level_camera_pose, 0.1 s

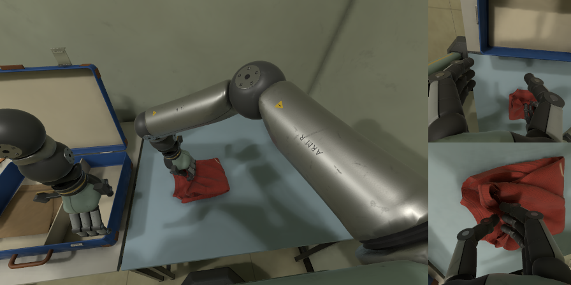R -109 623 381, 18 98 8, 98 -18 3, 4, tips 0 -9 144, 23 9 146, 0 12 147, -23 8 146. L -307 510 190, 0 100 -2, -12 2 99, 91, tips 0 56 145, 23 -53 147, 0 -54 147, -23 -54 147. Base. Head -7 49. Camera 1431, 0 75 66, 100 0 0
R473656345518598508598482503004t500500500i500500500m500500500r500500500 L423627298500600498488502599091t500500500i500500500m500500500r500500500 B500500500 E500500

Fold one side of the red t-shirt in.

R472656345517598508598483503012t500492502i500504501m500499499r500505501 L423628298500600498488502599091
